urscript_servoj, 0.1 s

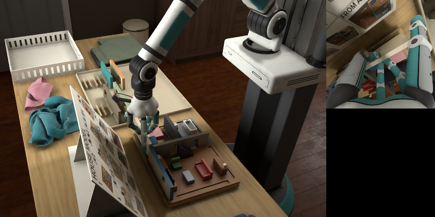R joints -11 41 99 0 40 -167, 603 112 97, 0 0 -100, -100 2 0, 8, tips 0 -13 146, 97 -31 142, 7 10 146, -7 10 146, -89 -29 145. Torso joints 683. Base. Camera 920 954 867, -34 -73 -60, -92 40 3
servoj([-0.2004, 0.7104, 1.7264, 0.0046, 0.6998, -2.9232])
rq_move(241)
set_thumb([0.000, -0.013, 0.146])
set_index([0.097, -0.031, 0.142])
set_middle([0.007, 0.010, 0.146])
set_ring([-0.007, 0.010, 0.146])
set_little([-0.089, -0.029, 0.145])
set_torso([0.683])
set_base([0.000, 0.000, 0.0000])

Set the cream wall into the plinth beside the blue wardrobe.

servoj([-0.1995, 0.7106, 1.7267, 0.0049, 0.6997, -2.9242])
rq_move(255)
set_thumb([0.000, 0.002, 0.137])
set_index([0.096, -0.031, 0.142])
set_middle([0.002, -0.003, 0.138])
set_ring([-0.003, -0.001, 0.139])
set_little([-0.089, -0.029, 0.146])
set_base([0.000, 0.000, -0.0003])
